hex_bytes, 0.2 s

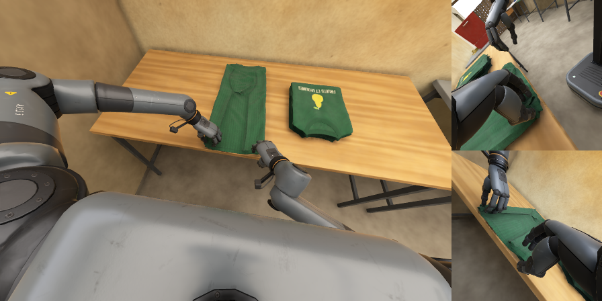R 131 557 267, -7 97 25, -21 -26 94, 35, tips 16 21 123, 26 72 125, 6 73 125, -15 73 121. L -76 607 367, -1 100 1, -96 -1 29, 25, tips 17 -26 123, 25 -68 125, 6 -68 125, -14 -68 121. Base. Head 9 62. Camera 640, 0 88 47, 100 0 0

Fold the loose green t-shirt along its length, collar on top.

800800800800800800A28800800800800800800800800800800800800800800800800800800C557FE7E88007FF82580080082780080481A800800800800800800
